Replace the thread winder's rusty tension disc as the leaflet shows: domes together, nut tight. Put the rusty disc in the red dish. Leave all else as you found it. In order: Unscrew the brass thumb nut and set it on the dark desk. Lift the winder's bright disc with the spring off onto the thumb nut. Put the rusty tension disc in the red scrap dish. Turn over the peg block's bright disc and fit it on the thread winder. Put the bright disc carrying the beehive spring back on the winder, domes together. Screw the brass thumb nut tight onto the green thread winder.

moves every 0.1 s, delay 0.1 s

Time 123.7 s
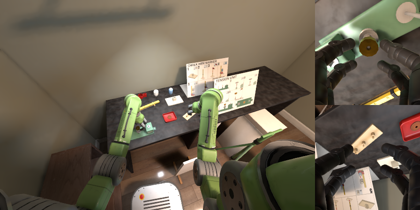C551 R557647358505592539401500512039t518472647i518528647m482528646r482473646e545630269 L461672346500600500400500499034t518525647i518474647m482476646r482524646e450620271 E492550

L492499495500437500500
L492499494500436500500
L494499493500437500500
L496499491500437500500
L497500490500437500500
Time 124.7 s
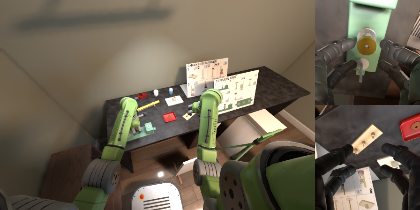C551 R557647358505592539401500512039t518472647i518528647m482528646r482473646e545630269 L458672340500600500563500422034t518525647i518474647m482476646r482525646e449613263 E492550

L507499495500437500500e502502497
L508499497500441500500
L505500497500462500500
L502499498500485500500
L500500499500497500500
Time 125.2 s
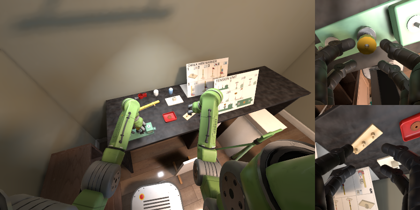C551 R557647358505592539401500512039t518472647i518528647m482528646r482473646e545630269 L461672338500600500600500498034t518525647i518474647m482476646r482525646e449612262 E492550

hold
Lt500496499i500504499m500502500r500498500
L499499499500501500500t500494499i500506499m500504500r500495500
Lt500495500
L500499499500502500500t500496500i500504500m500504500r500495500
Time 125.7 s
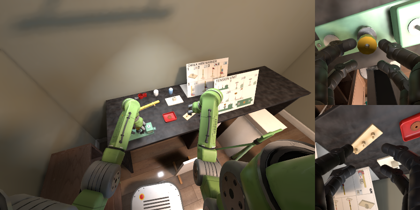C551 R557647358505592539401500512039t518472647i518528647m482528646r482473646e545630269 L461672338500600500600500500026t518520646i518478646m482478646r482522646e449612262 E492550

Lt500501500i500499500m500504500r500495500
L500500499500502500500m500504500
L499500499500506500500t500497499i500504499m500502499r500498499
L496499500500526500500t500492498i500511497m500507497r500493497
L493499501500548500500t500488496i500517494m500512495r500487494
